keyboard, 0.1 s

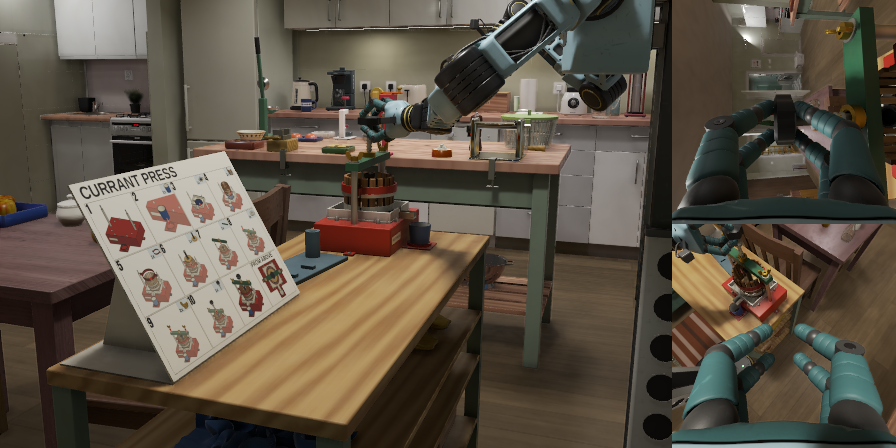R 350 27 1979, -64 73 -24, -36 -1 93, 22, tips 19 -19 131, 19 19 131, -19 19 131, -19 -19 131. L 82 127 1721, -61 9 78, 7 100 -7, 15, tips 18 16 130, 19 -16 130, -19 -16 130, -19 14 130. Base. Camera 424, 0 21 98, 100 0 0

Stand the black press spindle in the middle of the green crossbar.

R> z30 L> d1 w1 thumb 0 3 0 index 0 -1 0 middle 0 -1 0 ring 0 3 0
